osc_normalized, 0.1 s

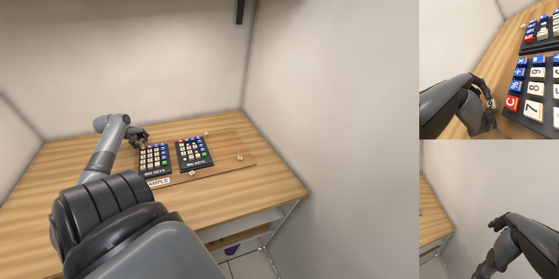R 449 -54 408, 0 0 -100, 100 -1 0, 96, tips 17 -13 122, 29 106 123, 6 107 125, -18 107 121. L 227 765 25, 0 0 -100, -90 -44 0, 7, tips 17 -29 108, 25 -60 108, 6 -44 71, -13 -40 63. Base. Head 50 42. Camera 104 65 607, 48 57 -67, 76 -65 0

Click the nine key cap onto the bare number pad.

[0.000, 0.000, 0.000, 0.000, 0.000, 0.000, -1.00, 0.000, 0.000, 0.000, 0.000, 0.000, 0.000, 0.000, 0.000, 0.000, 0.000, 0.000, 0.000, 0.075, -0.069, 0.067, 0.000, 0.000, 0.083, 1.00, 0.000, -0.006, -0.002, 0.000, 0.000, 0.000, 0.000, 0.000, 0.000, 0.000, 0.000, 0.000, 0.000, 0.000, 0.000, 0.000, 0.000]
